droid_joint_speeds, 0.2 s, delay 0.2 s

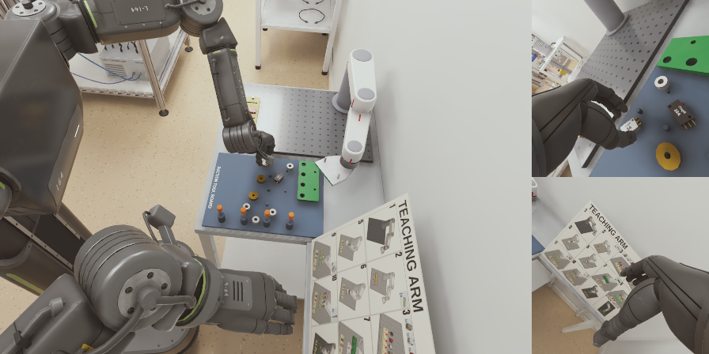R joints 146 79 -128 130 80 -73 51, 442 -299 354, 0 0 -100, 100 0 0, 81, tips 13 -10 103, 18 89 104, 3 90 105, -11 90 102, -24 88 86. L joints 90 25 -131 99 56 -78 145, 502 187 41, -1 0 -100, -56 -83 0, 28, tips 13 -18 105, 20 -59 105, 5 -59 105, -8 -34 55, -18 -33 50. Torso joints 768. Base. Camera 446 -411 807, 6 57 -82, 100 -7 2

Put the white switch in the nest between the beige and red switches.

[0.00, 0.00, 0.00, 0.00, 0.00, 0.00, 0.00, 0.00, 0.000, 0.000, 0.000, 0.000, 0.000, 0.000, 0.000, 0.000, 0.000, 0.000, 0.000, 0.000, 0.000, 0.000, 0.000, -0.09, -0.03, -0.01, -0.08, -0.07, 0.02, 0.05, 0.73, 0.000, -0.025, 0.000, 0.000, 0.019, 0.000, -0.002, 0.016, 0.000, 0.000, 0.000, 0.000, 0.000, 0.000, 0.000, 0.000, 0.000, 0.000, 0.00]
